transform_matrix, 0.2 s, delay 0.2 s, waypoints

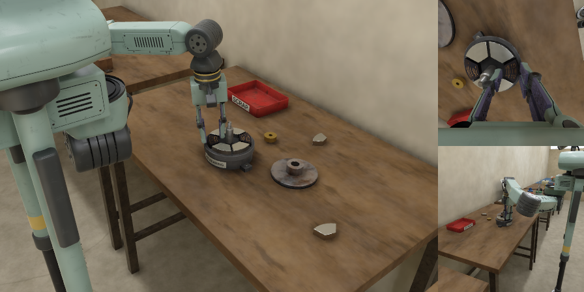R 540 57 839, 6 -3 -100, -86 50 -7, 34. Base. Camera 6 -694 1404, 50 67 -55, 81 -59 0
matrix: -0.504 -0.861 0.065 0.540 -0.864 0.503 -0.030 0.057 -0.006 -0.071 -0.997 0.839; gripper: 0.034
base: 0.000 0.000 0.000

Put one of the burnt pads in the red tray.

matrix: -0.504 -0.861 0.065 0.540 -0.864 0.503 -0.030 0.057 -0.007 -0.072 -0.997 0.828
